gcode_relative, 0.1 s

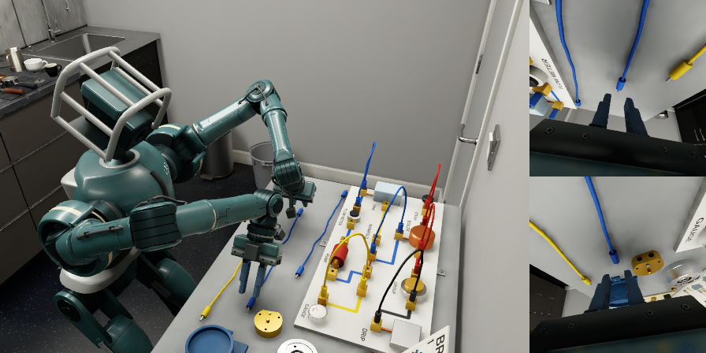R 435 -116 55, -1 -56 -83, 100 -2 1, 24. L 438 261 53, 0 56 -83, -100 -1 -1, 24. Base. Camera 749 -781 844, -32 78 -54, 93 37 -2

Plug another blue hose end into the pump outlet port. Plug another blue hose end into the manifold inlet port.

T1 G91 G1 X-0.2 Y0.1 Z-0.6 A-0.2 B-0.1 C0.2 S24.4
